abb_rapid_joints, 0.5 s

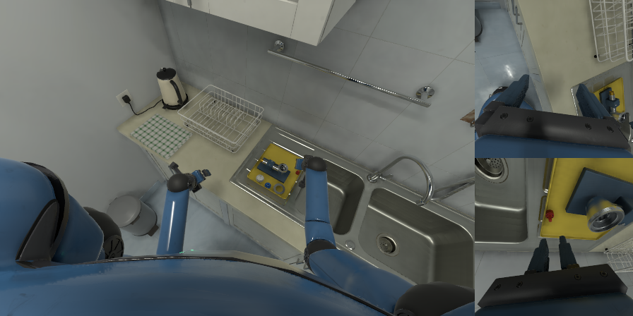R joints 0 11 81 0 -60 0, 626 -213 947, 54 0 -84, -1 100 -1, 24. L joints 10 -18 118 5 -71 -146, 435 257 983, 51 0 -86, 60 -72 35, 94. Torso joints 845. Base. Camera 99 13 1757, 53 10 -84, 19 -98 0
T_ROB_R: MoveAbsJ [-0.4,11.4,80.8,-0.3,-59.8,-0.1], vmax, fine, tool0;
T_ROB_R: g_MoveTo 23.6;
T_ROB_L: MoveAbsJ [9.5,-17.6,118.4,5.0,-70.7,-146.2], vmax, fine, tool0;
T_ROB_L: g_MoveTo 94.0;
Set_torso [845.0];
Set_base [0.0,0.0,0.0];

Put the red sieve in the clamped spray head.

T_ROB_R: MoveAbsJ [-0.1,12.5,74.3,-0.1,-54.4,-0.2], vmax, fine, tool0;
Set_base [-0.1,-0.1,0.0];
